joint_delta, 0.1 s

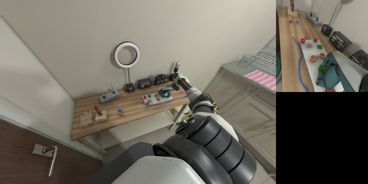R joints 12 56 55 94 -72 -57, 365 -566 26, -11 23 -97, 91 40 -1, 13, tips 17 27 107, 17 65 108, 6 44 65, -10 41 57, -21 41 52. Torso joints 455. Base. Head -36 47. Camera 55 -54 697, 55 -39 -74, -59 -81 0

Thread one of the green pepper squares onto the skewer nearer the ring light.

R467519599502520602487t500506497i501492497m500500498r499501499l500501499 B500500500
